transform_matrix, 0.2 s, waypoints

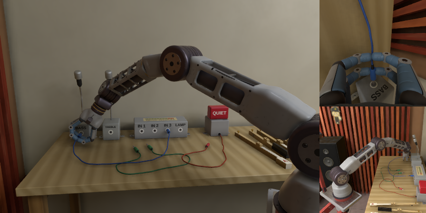R 1157 -117 33, 50 32 -81, 70 39 59, 0, tips 18 -8 130, 18 6 130, -18 12 128, -18 -12 129. Base. Camera 422 625 396, 41 -88 -22, -91 -42 0
matrix: -0.508 0.704 0.496 1.157 0.861 0.393 0.324 -0.117 0.033 0.592 -0.805 0.033; gripper: 0.000; thumb: 0.018 -0.008 0.130; index: 0.018 0.006 0.130; middle: -0.018 0.012 0.128; ring: -0.018 -0.012 0.129
base: 0.000 0.000 0.000

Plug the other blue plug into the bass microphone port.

matrix: -0.515 0.701 0.493 1.160 0.857 0.398 0.328 -0.122 0.033 0.591 -0.806 0.033; thumb: 0.018 0.009 0.116; index: 0.018 -0.020 0.108; middle: -0.018 -0.012 0.111; ring: -0.018 0.013 0.111
